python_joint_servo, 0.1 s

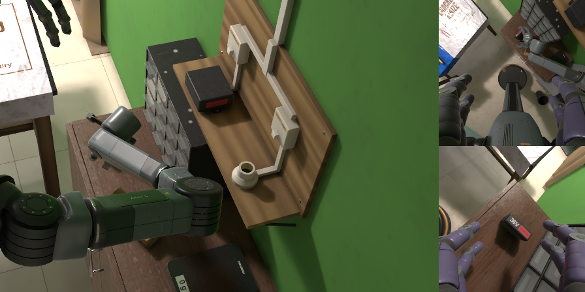R joints 68 44 -105 102 48 -38 76, 664 -50 122, 36 34 -87, 93 -4 37, 122, tips 22 -71 176, 22 70 176, -22 70 176, -22 -70 176. L joints 150 31 -116 92 -41 99 -37, 452 27 725, 0 0 -100, 0 -100 0, 151, tips 22 88 176, 22 -88 176, -22 -88 176, -22 88 176. Torso joints 822. Camera -441 -709 1748, 60 18 -78, 40 -91 10
right.servo_j([1.191, 0.767, -1.833, 1.785, 0.842, -0.670, 1.320])
right.gripper.move(0.122)
right.move_thumb(0.022, -0.071, 0.176)
right.move_index(0.022, 0.070, 0.176)
right.move_middle(-0.022, 0.070, 0.176)
right.move_ring(-0.022, -0.070, 0.176)
left.servo_j([2.616, 0.535, -2.019, 1.603, -0.707, 1.726, -0.640])
left.gripper.move(0.151)
left.move_thumb(0.022, 0.088, 0.176)
left.move_index(0.022, -0.088, 0.176)
left.move_middle(-0.022, -0.088, 0.176)
left.move_ring(-0.022, 0.088, 0.176)
torso.move(0.822)

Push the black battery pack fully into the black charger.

right.servo_j([1.115, 0.837, -1.783, 1.797, 0.813, -0.534, 1.390])
right.move_index(0.022, 0.071, 0.176)
right.move_middle(-0.022, 0.071, 0.176)
right.move_ring(-0.022, -0.071, 0.176)
